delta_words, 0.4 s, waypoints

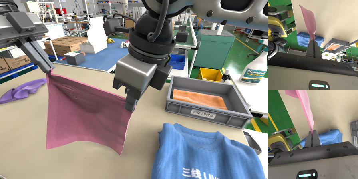R -6 182 209, -22 97 11, 43 -1 90, 3. L -223 130 294, 49 85 -18, 33 0 94, 3. Base. Head 20 34. Camera 448, 0 57 82, 100 0 0

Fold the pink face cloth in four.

R left 9 up 10 near 28 tipnear 5 ccw 6 tipright 6 open 2 L left 17 down 17 near 32 tipnear 1 cw 1 tipleft 1 close 3 B500500500
